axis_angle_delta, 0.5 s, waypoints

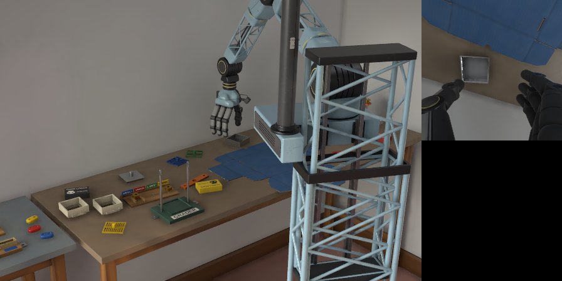R 795 162 94, 1 0 -100, -67 74 0, 118, tips 0 -72 176, 30 69 178, 0 69 178, -30 69 178. Base. Camera -1707 788 1078, 90 -20 -38, -21 -98 0

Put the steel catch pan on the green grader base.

position: 0.1 -0.6 -0.5; rotation: -0.77 0.18 -0.61 0.1; gripper: 11.9; thumb: 0.0 0.0 0.0; index: 0.0 0.0 0.0; middle: 0.0 0.0 0.0; ring: 0.0 0.0 0.0
base: 0.0 0.0 0.0
